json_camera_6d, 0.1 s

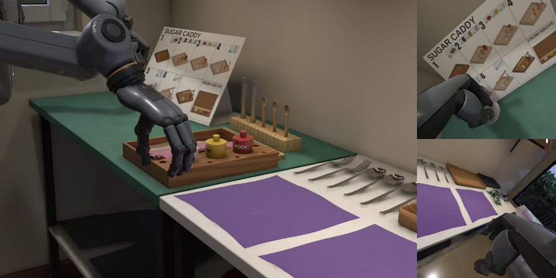R -75 37 944, -1 96 28, 88 15 -46, 55, tips 16 11 124, 27 82 125, 6 83 125, -16 83 121. L -244 -234 1887, -13 98 17, -70 3 -71, 5, tips 17 -34 123, 24 -54 124, 6 -58 125, -14 -43 56. Base. Camera 1264, 2 -96 -29
{"right": {"position": [-0.075, 0.037, 0.944], "rotation": [0.478, -0.241, 0.845, 0.878, 0.146, -0.455], "gripper": 0.055, "thumb": [0.016, 0.011, 0.124], "index": [0.027, 0.082, 0.125], "middle": [0.006, 0.083, 0.125], "ring": [-0.016, 0.083, 0.121]}, "left": {"position": [-0.244, -0.234, 1.887], "rotation": [0.700, 0.215, -0.681, -0.701, 0.029, -0.712], "gripper": 0.005, "thumb": [0.017, -0.034, 0.123], "index": [0.024, -0.054, 0.124], "middle": [0.006, -0.058, 0.125], "ring": [-0.014, -0.043, 0.056]}, "base": [0.000, 0.000, 0.000]}

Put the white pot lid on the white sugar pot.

{"right": {"position": [-0.075, 0.037, 0.944], "rotation": [0.478, -0.241, 0.845, 0.878, 0.147, -0.455], "gripper": 0.056, "thumb": [0.016, 0.011, 0.124], "index": [0.026, 0.083, 0.125], "middle": [0.006, 0.083, 0.125], "ring": [-0.015, 0.083, 0.121]}, "left": {"position": [-0.220, -0.224, 1.850], "rotation": [0.668, 0.217, -0.712, -0.732, 0.015, -0.681], "gripper": 0.000, "thumb": [0.018, -0.048, 0.118], "index": [0.024, -0.049, 0.122], "middle": [0.006, -0.050, 0.121], "ring": [-0.013, -0.042, 0.057]}, "base": [0.000, 0.000, 0.000]}
